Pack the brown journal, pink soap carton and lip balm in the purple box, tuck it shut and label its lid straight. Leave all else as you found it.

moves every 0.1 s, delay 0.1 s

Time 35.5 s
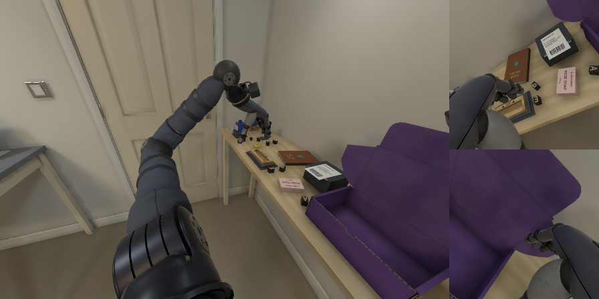C529 R599554283500600500589500545096t515488623i521606624m504606625r487607622l472604602e605532201 L526552369500600500411500455096t515512623i521394624m504394625r487393622l472396602e445557355 E563529

hold
R500498500 L500498500
R500495500e500495500 L500495500e500495500
R500489499e500489500 L500490500e500491500
R500484499e500484500 L500485499e501486500
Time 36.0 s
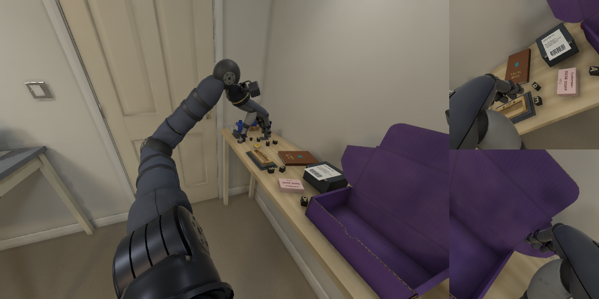C529 R599553283500600500589500545096t515488623i521606624m504606625r487607622l472604602e605532201 L526552369500600500411500455096t515512623i521394624m504394625r487393622l472396602e445557354 E563529

R500480499e500481500 L500480499e500480500
R500476500e499477500 L500475500e498474499
R500475500e499477501 L500474500e498472499
R499476500e499478501 L500476500e499475499
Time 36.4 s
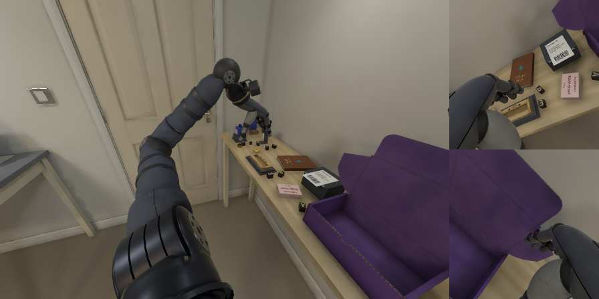C529 R600552283500600500589500545096t515488623i521606624m504606625r487607622l472604602e605531201 L526551369500600500411500455096t515512623i521394624m504394625r487393622l472396602e444555354 E563529

R500478500e500479500 L500478500e500479500
R500479500e500479500 L500479500e500480500
R500481500e500480499 L500480499e500481500
R500480500e500480500 L500479499e500480500
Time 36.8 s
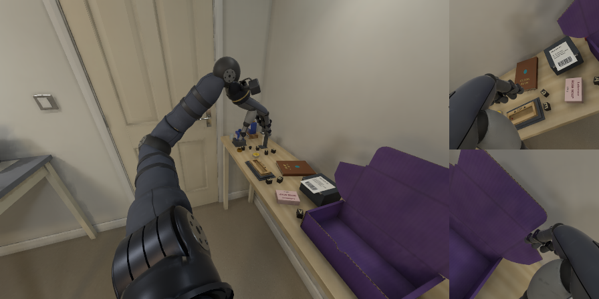C529 R599552283500600500589500545096t515488623i521606624m504606625r487607622l472604602e605531201 L526550369500600500411500455096t515512623i521394624m504394625r487393622l472396602e444555354 E563529

R500478499e500479500 L500478499e500479500
R500479499e500479500 L500479500e500480500
R500481500e500480499 L500481500e501482500
R500480500e500480500 L500480500e500480500
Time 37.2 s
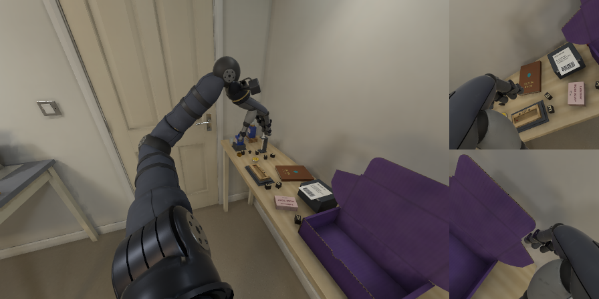C529 R599552283500600500589500545096t515488623i521606624m504606625r487607622l472604602e605531201 L526550369500600500411500455096t515512623i521394624m504394625r487393622l472396602e445555354 E563529

R500480500e500480500 L500480500e500480500
R500481500e500481500 L500481500e500482500
R500480500e500480500 L500481499e500481500
R500481500e500481500 L500481500e500481500
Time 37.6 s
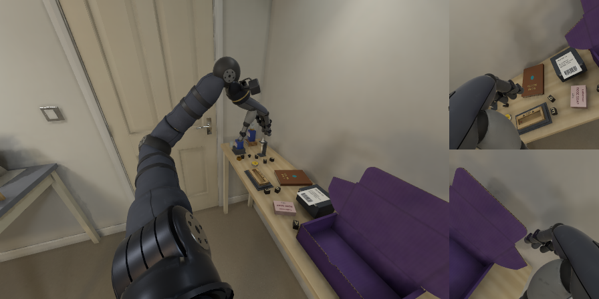C529 R599552283500600500589500545096t515488623i521606624m504606625r487607622l472604602e605532201 L526550369500600500411500455096t515512623i521394624m504394625r487393622l472396602e444556354 E563529

R500481499e500481500 L500481500e500481500
R500482499e501482500 L500481500e500482500
R500481500e500481500 L500480499e500481500
R500480500e500480500 L500480499e500480500
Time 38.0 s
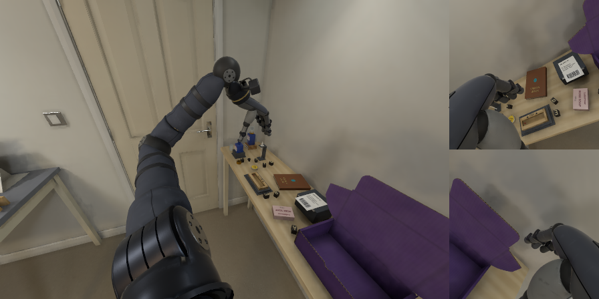C529 R600552283500600500589500545096t515488623i521606624m504606625r487607622l472604602e605531201 L526550369500600500411500455096t515512623i521394624m504394625r487393622l472396602e444555354 E563529

R500480500e500480500 L500481500e500481500
R500481499e500481500 L500481500e500482500
R500484500e501483500 L500484500e502486501
R500488500e502486499 L500488500e503491502
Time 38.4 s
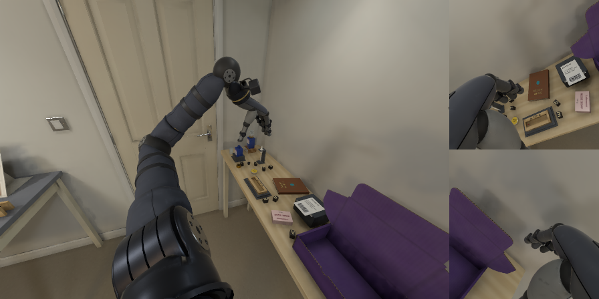C529 R600552283500600500589500545096t515488623i521606624m504606625r487607622l472604602e605532201 L526551369500600500411500455096t515512623i521394624m504394625r487393622l472396602e445556354 E563529

R500494500e501491499 L500494500e502496501
Re500496499 L500498500
hold
hold
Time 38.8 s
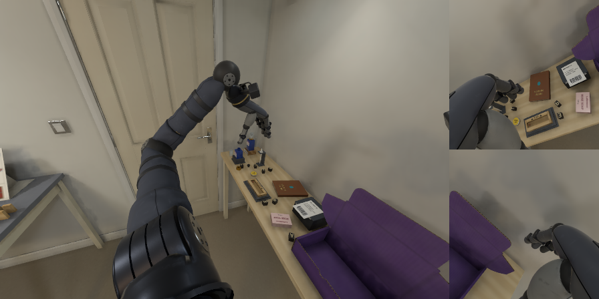C529 R599554283500600500589500545096t515488623i521606624m504606625r487607622l472604602e605532200 L526552369500600500411500455096t515512623i521394624m504394625r487393622l472396602e445558355 E563529

hold
E498500
E484504
E457512
E424521
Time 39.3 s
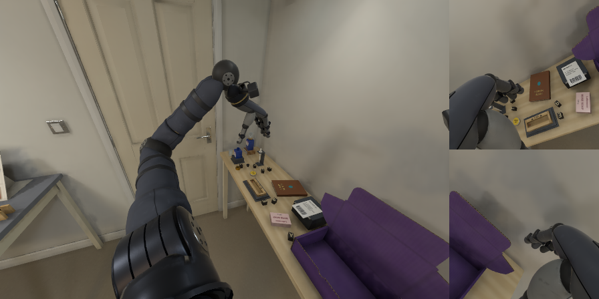C529 R598554286500600500588500548096t515488623i521606624m504606625r487607622l472604602e606532204 L521552370500600500412500452096t515512623i521394624m504394625r487393622l472396602e441557353 E561529

E392529
E369535
E357538
E358538
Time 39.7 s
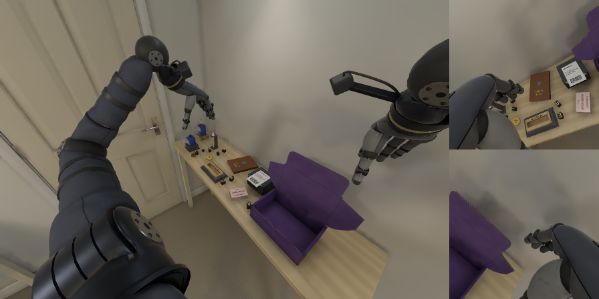C536 R561551324500600500558500582096t515488623i521606624m504606625r487607622l472604602e605529254 L456549366500600500443500418096t515512623i521394624m504394625r487393622l472396602e392554315 E535536

E371535
E397528
E431519
hold
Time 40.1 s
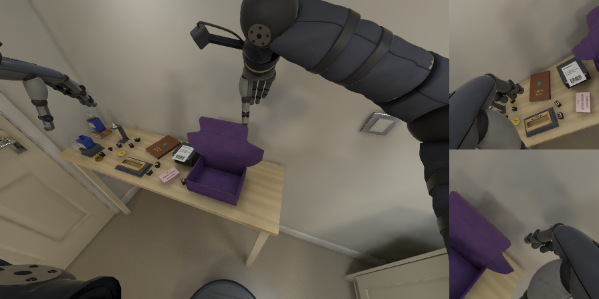C545 R504548344500600500508500600096t515488623i521606624m504606625r487607622l472604602e577526305 L392546326500600500492500400096t515512623i521394624m504394625r487393622l472396602e362551250 E505545

hold
hold
hold
hold
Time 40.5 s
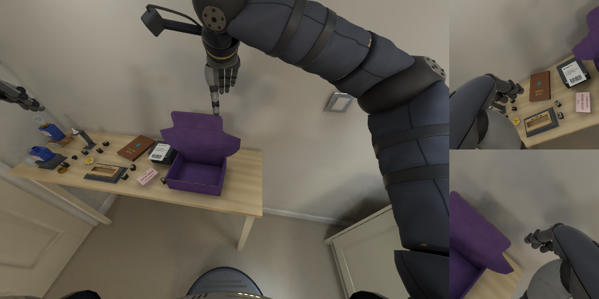C546 R494547344500600500499500600096t515488623i521606624m504606625r487607622l472604602e570526312 L384546317500600500501500400096t515512623i521394624m504394625r487393622l472396602e361551238 E500546

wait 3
R499501498499500501500
R496503497497499504500
R492505495496499506500e503501500
R489507492494499509500e504499499
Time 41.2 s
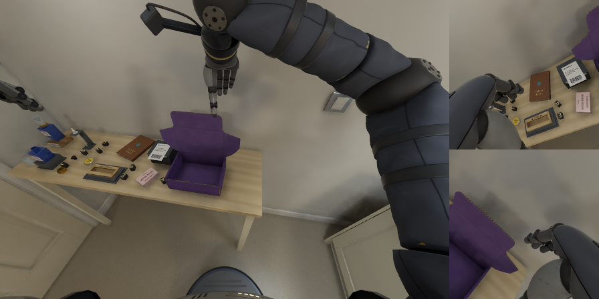C546 R491549342494600495498504600096t515488623i521606624m504606625r487607622l472604602e571526312 L384546317500600500501500400096t515512623i521394624m504394625r487393622l472396602e361551238 E500546

R486508488491500511500e505500499
R483509485489500513500e506501499
R481509483487501516500e507501499
R479507480483502519500e510501498
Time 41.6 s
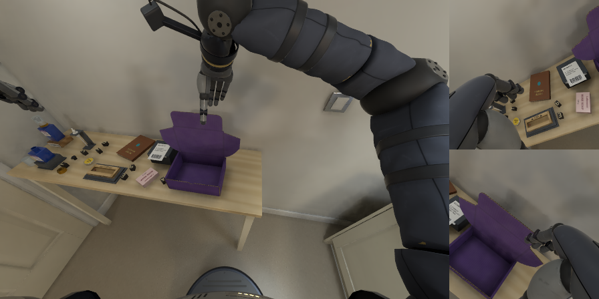C546 R484552336477595481497518598096t515488623i521606624m504606625r487607622l472604602e573527312 L384546317500600500501500400096t515512623i521394624m504394625r487393622l472396602e361551238 E500546

R478505476480503520500e510502498
R476501473477505522500e510503498
R476496472474507524500e511504498
R476489473470510525500e512504498
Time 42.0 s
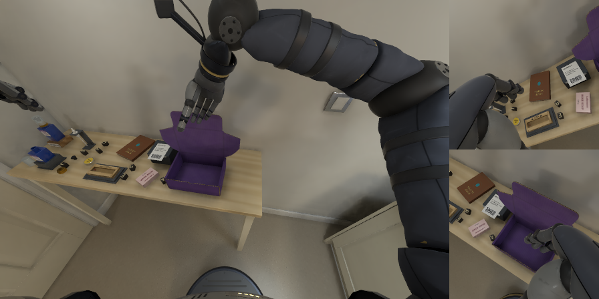C546 R473552324447572456493548587096t515488623i521606624m504606625r487607622l472604602e577527311 L384545317500600500501500400096t515512623i521394624m504394625r487393622l472396602e361551238 E500546

R477483475466512525500e513503497
R480477479462515525500e513504497
R483471486458518525500e515504496
R486466495455520525500e515505496
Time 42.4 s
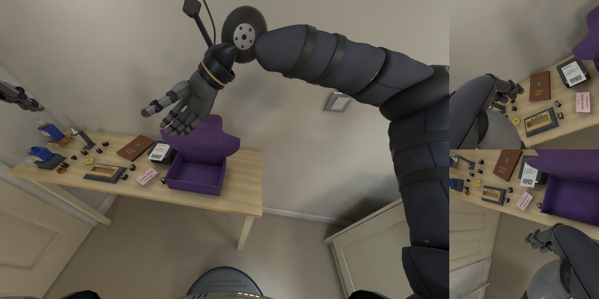C546 R461538315416510447482587546096t515488623i521606624m504606625r487607622l472604602e583529310 L384546317500600500501500400096t515512623i521394624m504394625r487393622l472396602e361551238 E500546

R491464506452522524500e514505496
R496464518449523523500e515507496
R503467531447525523500e515506495
R510473541445526522500e516505494
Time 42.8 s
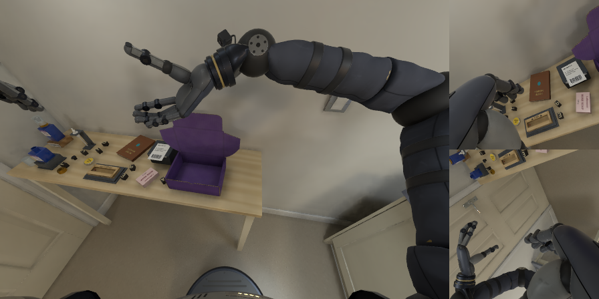C546 R460523323409460486461592494096t515488623i521606624m504606625r487607622l472604602e589530308 L384546317500600500501500400096t515512623i521394624m504394625r487393622l472396602e361551238 E500546

R518480550443527522500e516506494
R526489555442527522500
R533499556442527522500
R538508553443527522500
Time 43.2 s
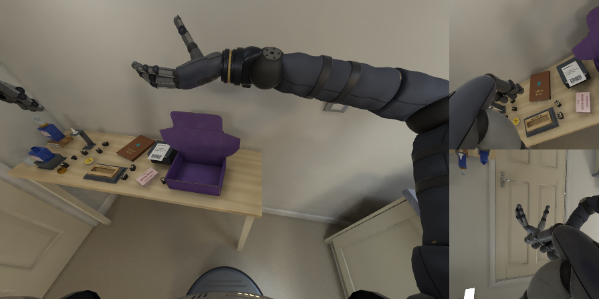C546 R471518349434455560425548454096t515488623i521606624m504606625r487607622l472604602e595533305 L384546317500600500501500400096t515512623i521394624m504394625r487393622l472396602e361551238 E500546

R542517547444527523500e515508493
R544523538446526523500e514511494
R544529528448525523500e513511494
R543532517450524522500e513509493
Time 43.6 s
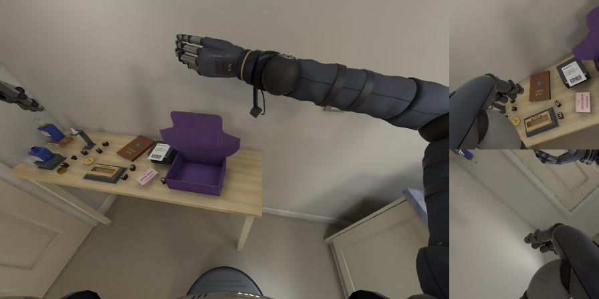C546 R490529367473506596404485475096t515488623i521606624m504606625r487607622l472604602e601537302 L384546317500600500501500400096t515512623i521394624m504394625r487393622l472396602e361551238 E500546

R541536506452523521500
R537535496455522519500
R533535488458521516500e511508493
R530533482461520514500e510507493
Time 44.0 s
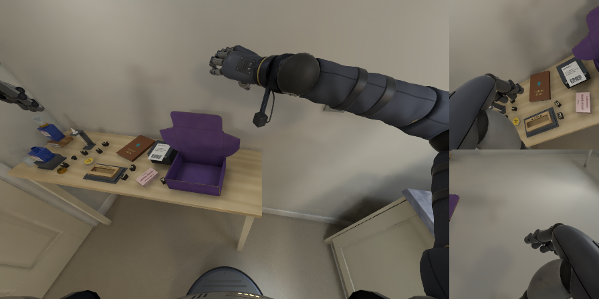C546 R507547366493563577413458526096t515488623i521606624m504606625r487607622l472604602e607540299 L384546317500600500501500400096t515512623i521394624m504394625r487393622l472396602e361551238 E500546

R527530477464519511500e508506494
R524526475468517509500e508507494
R520523473471515507500e506505495
R518520473474514505500e506504495
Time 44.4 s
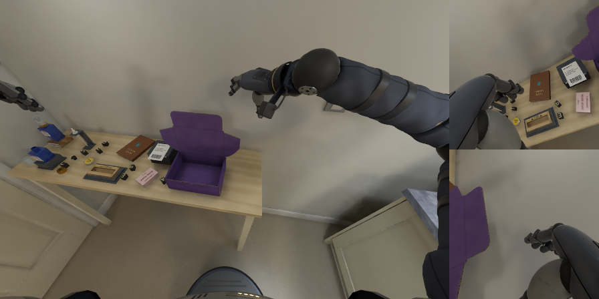C546 R518560354496592539431469565096t515488623i521606624m504606625r487607622l472604602e611543296 L384546317500600500501500400096t515512623i521394624m504394625r487393622l472396602e361551238 E500546

R516515474478512503500e505504496
R513513477481510502500
R510510481485508501500
R508507485489506500500
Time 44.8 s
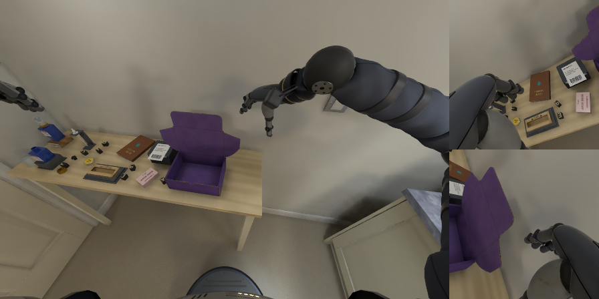C546 R524566343497599512443488582096t515488623i521606624m504606625r487607622l472604602e613545294 L384546317500600500501500400096t515512623i521394624m504394625r487393622l472396602e361551238 E500546

R506504489492504500500
R504502493495502500500
hold
hold
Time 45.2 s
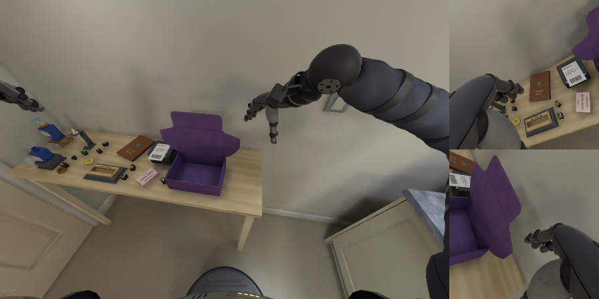C546 R526567340497600505447495584096t515488623i521606624m504606625r487607622l472604602e614544293 L384546317500600500501500400096t515512623i521394624m504394625r487393622l472396602e361551238 E500546

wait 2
L501501501
L502504502500499499500
L503507504500499498500
L504509506500499497500
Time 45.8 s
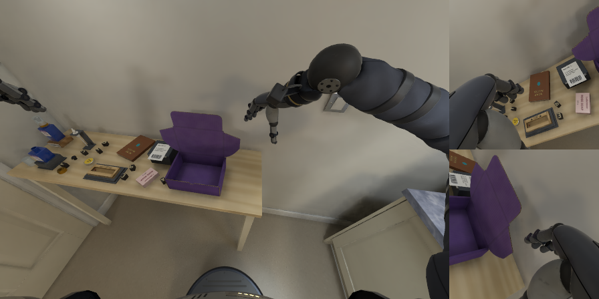C546 R526567340497600505446495584096t515488623i521606624m504606625r487607622l472604602e614544294 L385547318501600500502500400096t515512623i521394624m504394625r487393622l472396602e361552239 E500546

L506512509500499497500e500509506
L509514511500499496500e501511510
L512516513500499496500e501513510
L515518515500499496500e502514512
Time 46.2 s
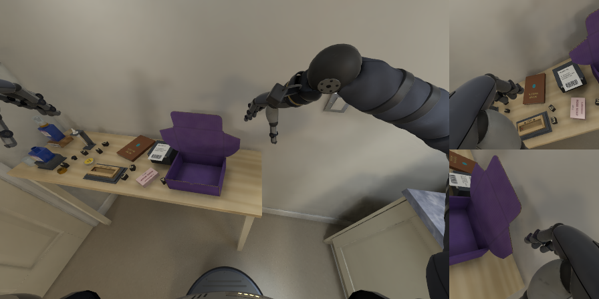C546 R526567340497600505446495584096t515488623i521606624m504606625r487607622l472604602e614544293 L388553322507600500503499400096t515512623i521394624m504394625r487393622l472396602e361556242 E500546

L520518516500500495500e503514515
L524517518501501495500e504514518
L529517520501501496500e504513519
L533516521501502497500e506511524
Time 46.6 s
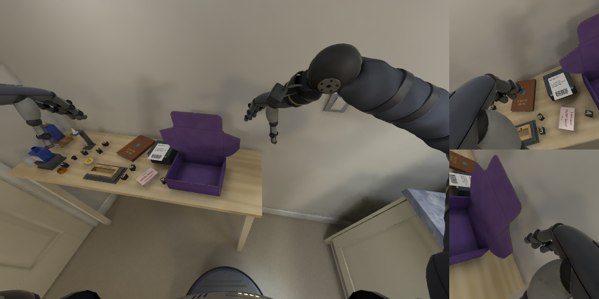C546 R526567340497600505446495584096t515488623i521606624m504606625r487607622l472604602e614544294 L399561330513599500502500400096t515512623i521394624m504394625r487393622l472396602e363562249 E500546

L538514520501503497500e507507525
L542513519501504497500e507504524
L544511518501505498500e508501526
L546510516502505500500e509499527
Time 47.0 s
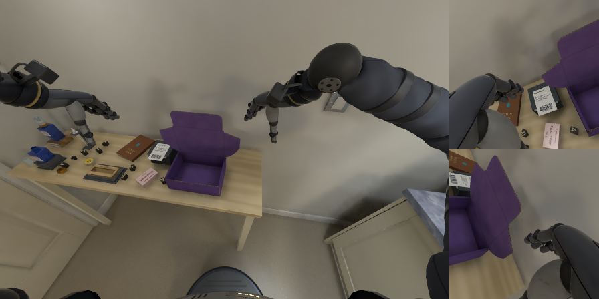C546 R526567340497600505446495584096t515488623i521606624m504606625r487607622l472604602e614544293 L416566338517599500497501400096t515512623i521394624m504394625r487393622l472396602e366564261 E500546

L547508513502505501500e509496526
L546506511502506501500e511493527
L545505508503506502500e511489525
L542505505503506503500e511487523
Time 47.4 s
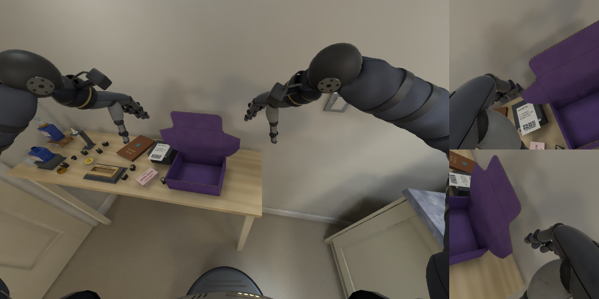C546 R526567340497600505446495584096t515488623i521606624m504606625r487607622l472604602e614544293 L436570343514599502488503401096t515512623i521394624m504394625r487393622l472396602e371561273 E500546

L538504503503505503500e511485521
L535504502503505504500e510485519
L531504501503505504500e510485517
L526504500503504504500e509485514
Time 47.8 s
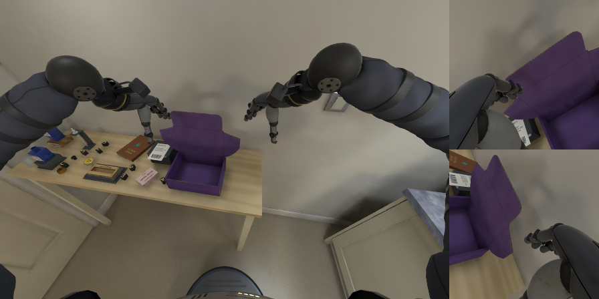C546 R526567340497600505446495584096t515488623i521606624m504606625r487607622l472604602e614544293 L452572345508600505480507402096t515512623i521394624m504394625r487393622l472396602e376554281 E500546

L521504498502503504500e507486512
Re499503501 L517503498502503503500e507486509
L513503499502502502500e505489506
L509502499501501502500e504493505
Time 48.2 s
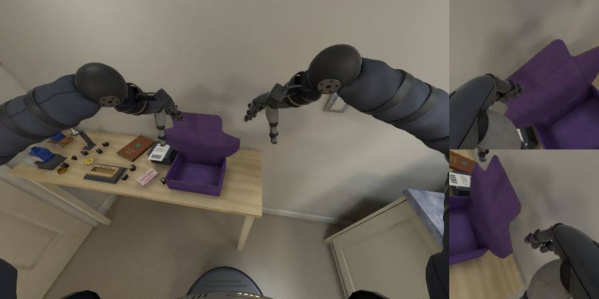C546 R526567340497600505446495584096t515488623i521606624m504606625r487607622l472604602e614545294 L458573345504600508476508403096t515512623i521394624m504394625r487393622l472396602e379549286 E500546

L506501499501501502500e504493504
hold
hold
hold
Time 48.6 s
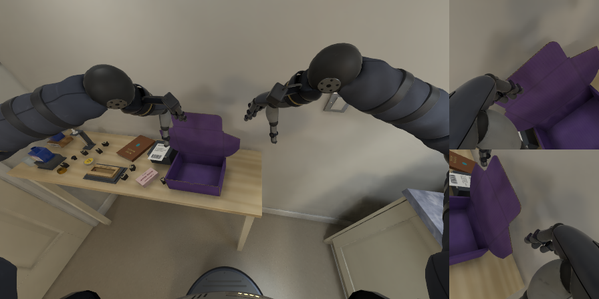C546 R526567340497600505446495584096t515488623i521606624m504606625r487607622l472604602e614545294 L460574344502600508475509404096t515512623i521394624m504394625r487393622l472396602e379547287 E500546

B500500501
B500500507
B500500515
B500500524
B500500531
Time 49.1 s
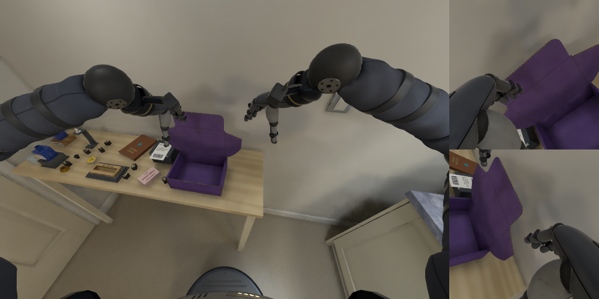C546 R526567340497600505446494584096t515488623i521606624m504606625r487607622l472604602e613545295 L459573344502600508475509404096t515512623i521394624m504394625r487393622l472396602e378547285 E500546

R498500500 B500500539
R498500500 B500500547
L499500499 B500500554
B500500559
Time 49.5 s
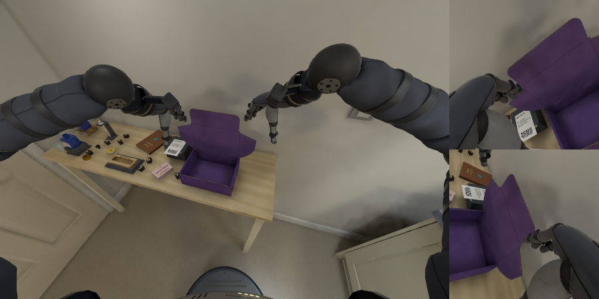C546 R525567340497600505446495584096t515488623i521606624m504606625r487607622l472604602e613545294 L459574344502600508475509404096t515512623i521394624m504394625r487393622l472396602e379547286 E500546

B500500565
B500500570
B500500575
L499500500 B500500578
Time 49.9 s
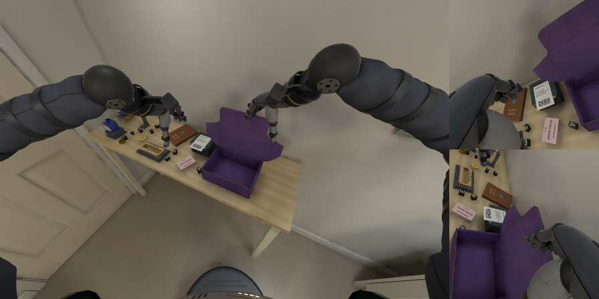C546 R525567340497600505446495584096t515488623i521606624m504606625r487607622l472604602e611545297 L459574344502600508475509404096t515512623i521394624m504394625r487393622l472396602e377547283 E500546

R499499499 B500500581
L499499499 B500500583
B500500584
B500500585
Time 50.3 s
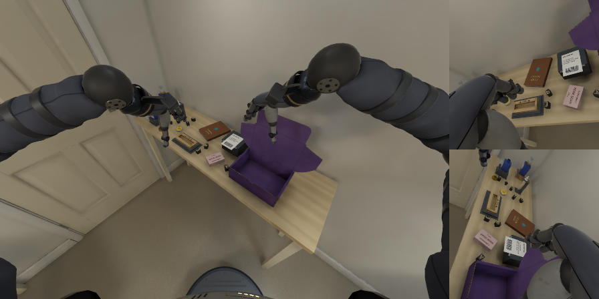C546 R525567339497600505446495584096t515488623i521606624m504606625r487607622l472604602e613545294 L459573344502600508475509404096t515512623i521394624m504394625r487393622l472396602e379547286 E500546

R500500500 B500500584
B500500583
B500500581
B500500578
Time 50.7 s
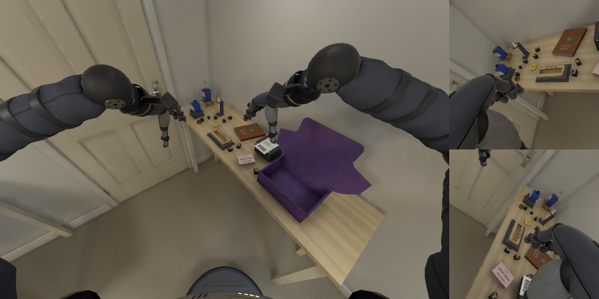C546 R525567340497600505446495584096t515488623i521606624m504606625r487607622l472604602e611545297 L459573344502600508475509404096t515512623i521394624m504394625r487393622l472396602e377547282 E500546

B500500574
B500500569
R501500499 L501500500 B500500564
B500500558
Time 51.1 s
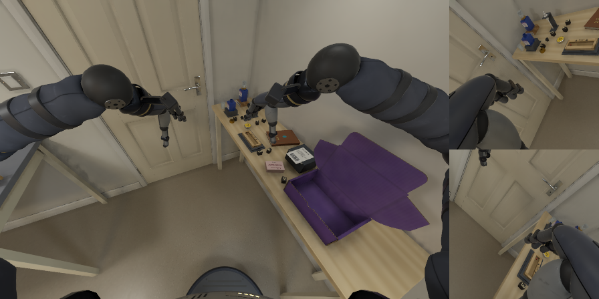C546 R525567340497600505446495584096t515488623i521606624m504606625r487607622l472604602e612545297 L459573344502600508475509404096t515512623i521394624m504394625r487393622l472396602e378547283 E500546

B500500552
B500500545
B500500538
B500500530
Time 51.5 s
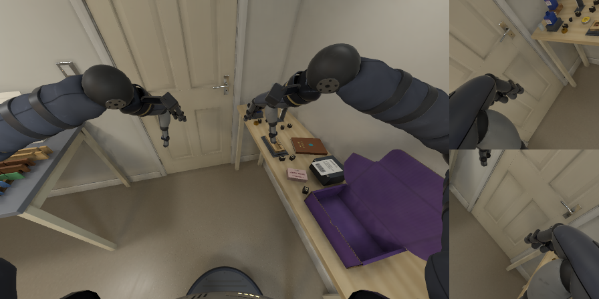C546 R525567340497600505446495584096t515488623i521606624m504606625r487607622l472604602e614545294 L459574344502600508475509404096t515512623i521394624m504394625r487393622l472396602e379547286 E500546

R502500500 L502500500 B500500522
B500500514
R502500499 L502500500
B504500501
